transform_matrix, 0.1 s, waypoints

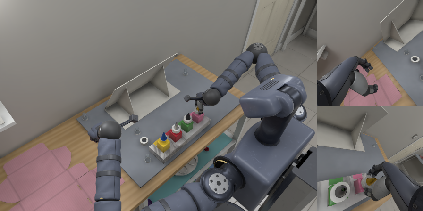R 431 -148 986, 1 1 -100, 76 -65 -1, 33, tips 14 23 124, 24 72 125, 6 70 124, -10 43 56, -22 42 51. L 494 348 1113, 1 0 -100, -100 10 -1, 48, tips 15 -15 125, 24 -78 126, 6 -78 125, -10 -41 66, -21 -39 59. Base. Camera -85 600 1985, 50 -45 -74, -67 -74 1
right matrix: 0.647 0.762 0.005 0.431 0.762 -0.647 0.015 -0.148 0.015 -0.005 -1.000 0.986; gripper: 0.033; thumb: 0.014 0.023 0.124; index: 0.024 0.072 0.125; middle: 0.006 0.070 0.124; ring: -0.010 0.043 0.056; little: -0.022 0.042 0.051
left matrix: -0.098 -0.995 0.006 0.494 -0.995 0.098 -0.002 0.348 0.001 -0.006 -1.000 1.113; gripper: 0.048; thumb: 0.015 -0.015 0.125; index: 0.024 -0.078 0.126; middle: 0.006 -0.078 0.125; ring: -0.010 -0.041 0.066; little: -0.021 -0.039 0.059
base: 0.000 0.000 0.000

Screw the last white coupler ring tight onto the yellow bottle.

right matrix: 0.882 0.471 0.000 0.431 0.471 -0.882 0.002 -0.149 0.001 -0.002 -1.000 0.987; gripper: 0.018; thumb: 0.018 0.049 0.117; index: 0.023 0.058 0.122; middle: 0.005 0.060 0.121; ring: -0.011 0.043 0.056; little: -0.022 0.042 0.050
left matrix: -0.112 -0.994 0.008 0.494 -0.994 0.112 -0.002 0.348 0.001 -0.008 -1.000 1.114; gripper: 0.047; middle: 0.006 -0.079 0.126; little: -0.022 -0.040 0.059
